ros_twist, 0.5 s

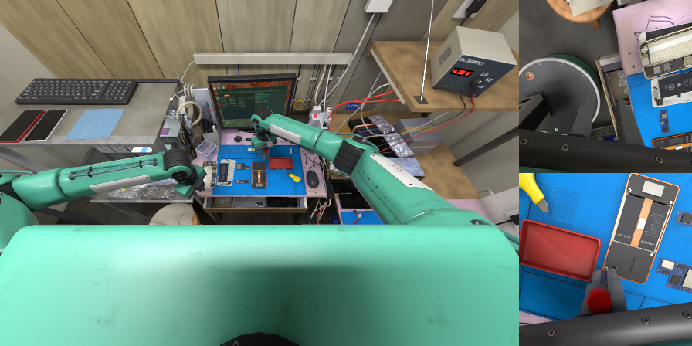R 616 -29 66, -20 -9 -98, -44 90 1, 6. L 394 239 134, 0 0 -100, 91 -42 0, 26. Base. Head 0 60. Camera 120 2 766, 50 0 -87, 0 -100 0

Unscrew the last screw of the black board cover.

right_twist: {linear: {x: -0.009, y: 0.003, z: 0.000}, angular: {x: -0.05, y: -0.06, z: 2.19}}
right_gripper: {position: 0.000}
left_twist: {linear: {x: 0.000, y: 0.000, z: 0.000}, angular: {x: 0.00, y: 0.00, z: 0.00}}
left_gripper: {position: 0.026}
cmd_vel: {linear: {x: 0.000, y: 0.000}, angular: {z: 0.000}}
head: {pan: 0.00, tilt: 0.00}
